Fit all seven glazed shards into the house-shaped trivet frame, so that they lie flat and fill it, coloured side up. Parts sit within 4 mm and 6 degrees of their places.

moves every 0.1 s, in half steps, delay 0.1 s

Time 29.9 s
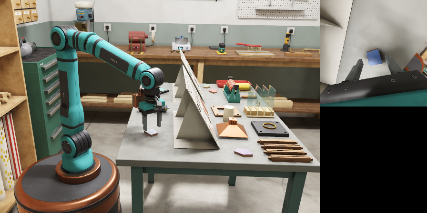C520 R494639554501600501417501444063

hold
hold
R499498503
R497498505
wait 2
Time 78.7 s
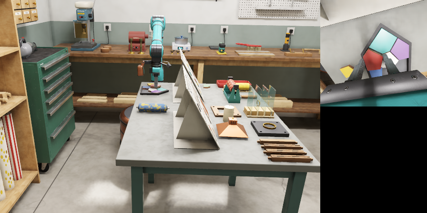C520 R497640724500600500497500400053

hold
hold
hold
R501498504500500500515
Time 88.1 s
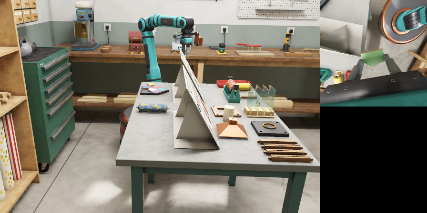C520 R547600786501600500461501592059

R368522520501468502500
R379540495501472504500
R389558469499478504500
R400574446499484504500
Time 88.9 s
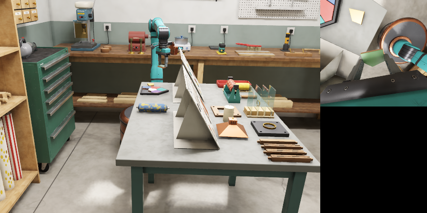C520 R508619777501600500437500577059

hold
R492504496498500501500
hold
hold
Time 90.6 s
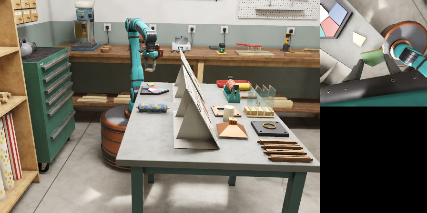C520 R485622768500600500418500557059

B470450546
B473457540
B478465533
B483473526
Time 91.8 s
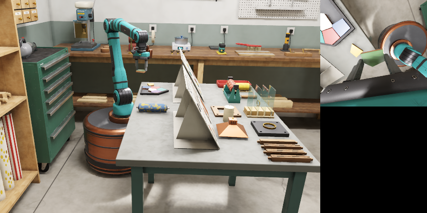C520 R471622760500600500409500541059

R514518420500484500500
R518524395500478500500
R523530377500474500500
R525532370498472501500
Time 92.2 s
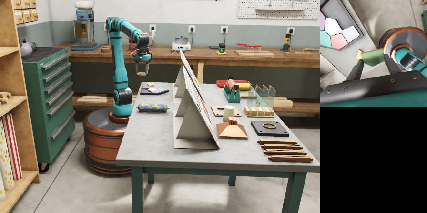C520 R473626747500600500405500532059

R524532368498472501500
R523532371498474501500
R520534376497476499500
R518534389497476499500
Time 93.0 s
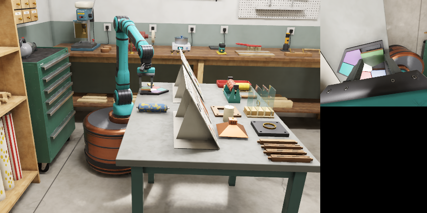C520 R481639705500600500400500502059

hold
hold
R501502504
R501508504
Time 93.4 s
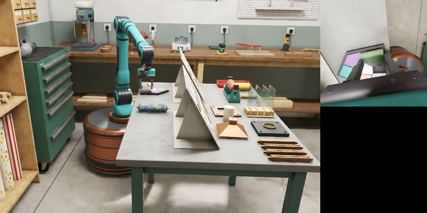C520 R482639704500600500400500501059

R501514504
R501516502
hold
hold
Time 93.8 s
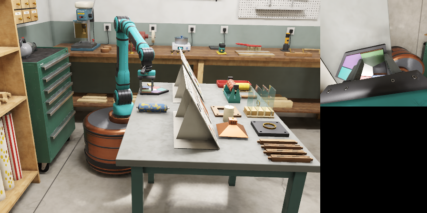C520 R482642704500600500400500501059

R499498503
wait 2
R499498503500500500515
R499498503500500500506
hold
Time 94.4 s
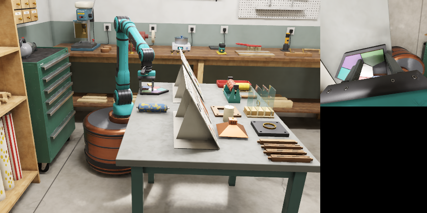C520 R482643704500600500400500501074

hold
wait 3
R500476513500506500500
R501458529500516500500
R504456570500542500500
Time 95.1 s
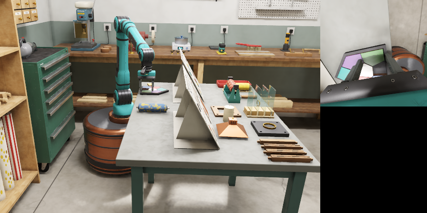C520 R482642704500600500400500502065

R508472609500566500508
R511486637500582500500
R512494646500586500500
R509502642499584498500
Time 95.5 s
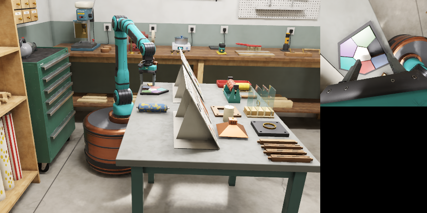C520 R484636722500600500407500538073

R509508632499578498500
R506514601501560497500
R505518568502540499500
R502514533502520499500
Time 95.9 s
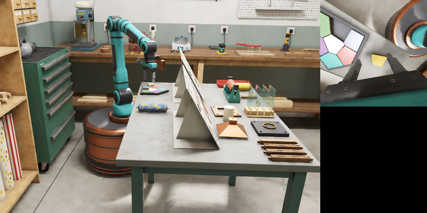C520 R485637746500600499438501578073

R501506515502508499500
hold
hold
hold
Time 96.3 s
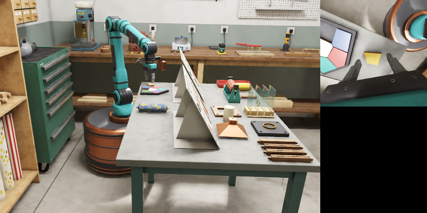C520 R486639750500600500445500584073

R498510501500500500490
R498522501
R500528500
R500524500
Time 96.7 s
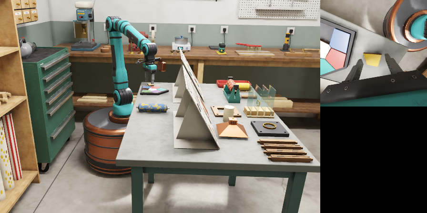C520 R486642750500600500445500584063

R499514503
hold
hold
R498498501499500498476
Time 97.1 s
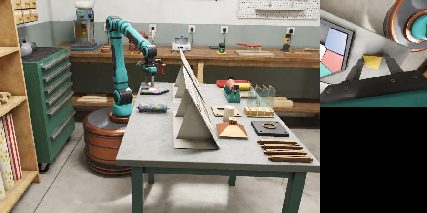C520 R486645750500600500445500584063

hold
hold
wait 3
R498482501
R498466501
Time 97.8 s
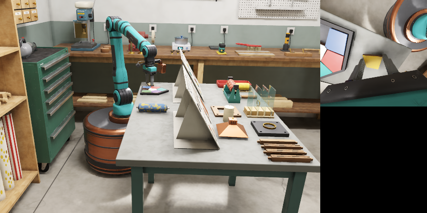C520 R486645750501600500445500584051

R499458503
R499464503
R500476500
R500488500
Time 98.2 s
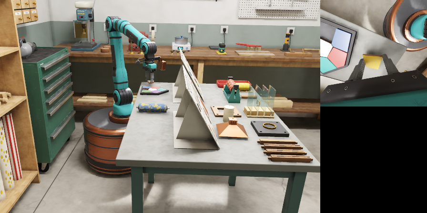C520 R486639750501600500445500584051

hold
hold
R491492478500506500500
R486486450500512500500
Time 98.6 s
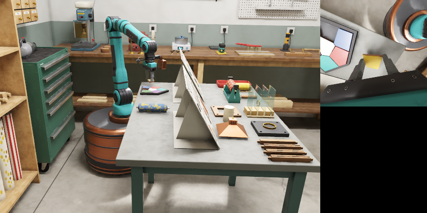C520 R486638750500600500445500584051

R477486411500520500500
R471490385501526502500
R465498373499530503500
R466506376498530501500
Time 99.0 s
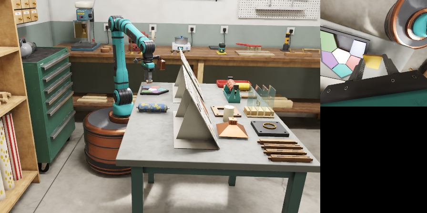C520 R482636736501600501455500589051

R473514404498524501500
R481518437498516501500
R491512471
hold
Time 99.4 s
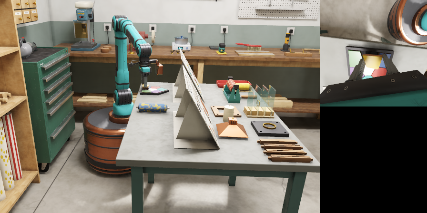C520 R477638716500600501470499595051

hold
hold
hold
R500504500
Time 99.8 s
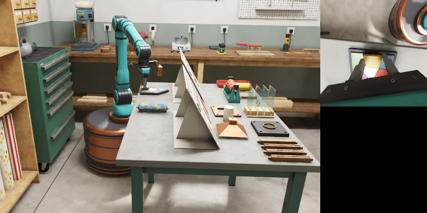C520 R477639715500600500471500596051

R500510500
R501516502
R501516502
hold
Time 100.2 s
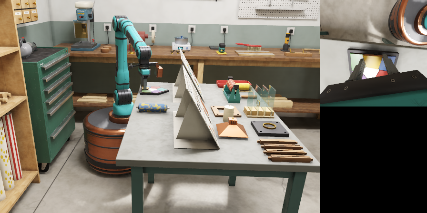C520 R477642715500600500471500596051

R499502503
R499498503
hold
hold
R499498503500500500514
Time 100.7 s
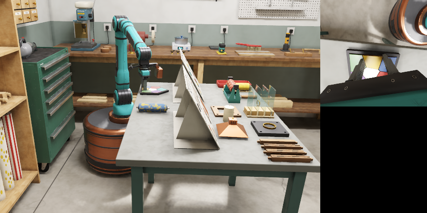C520 R477643715500600500471500596051

R499498503500500500505
hold
hold
hold
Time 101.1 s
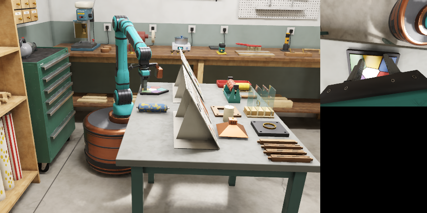C520 R477643715500600500471500596056

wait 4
R499498504
hold
hold
hold
R499480503
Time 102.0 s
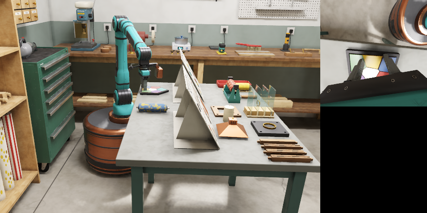C520 R477643715500600500471500596056

R499460503
R495430510
R490414520500500500525
R485408530
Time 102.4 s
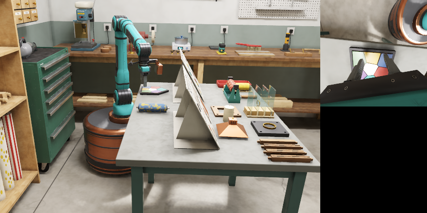C520 R477634716500600500471500596056

R483414533
R486432528
R491452518
R495474510
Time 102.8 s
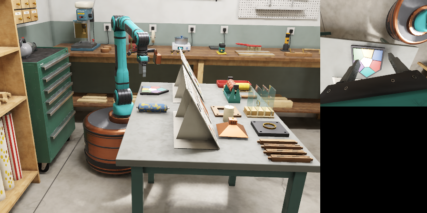C520 R474620721500600500471500596081

hold
hold
hold
hold
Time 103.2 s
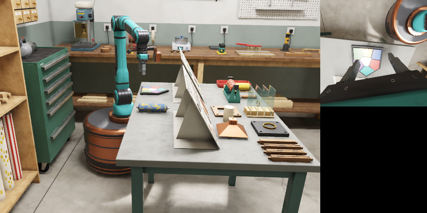C520 R474618722500600500471500596081

hold
hold
hold
hold
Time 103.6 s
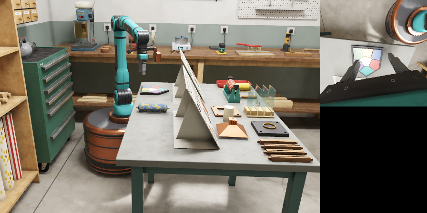C520 R474618722500600500471500596081

hold
hold
hold
hold
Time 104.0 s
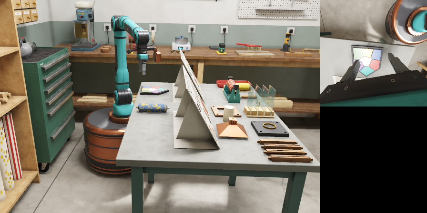C520 R474618722500600500471500596081

done
